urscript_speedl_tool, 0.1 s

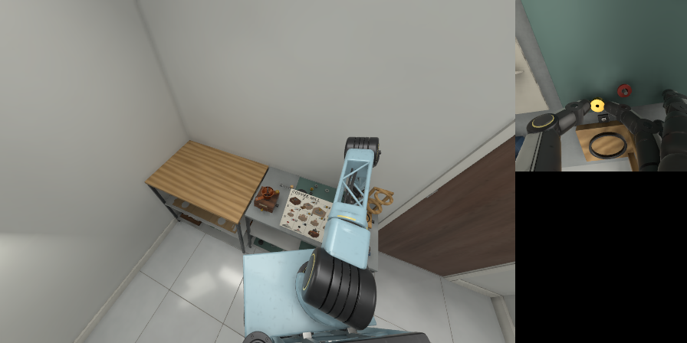R 656 1152 600, 10 99 -3, 58 -3 82, 22, tips 0 -30 176, 30 108 170, 0 15 177, -30 107 171. Base. Camera 1187, 0 77 64, 100 0 0

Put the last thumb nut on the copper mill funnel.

speedl(in_tool([-0.001, -0.004, -0.004, 0.00, 0.00, 0.00]), a=5)
rq_move(243)
set_thumb([0.000, -0.020, 0.006])
set_index([0.000, 0.009, -0.004])
set_middle([0.000, 0.011, 0.011])
set_ring([0.000, 0.019, -0.006])
set_base([0.000, 0.000, 0.00])
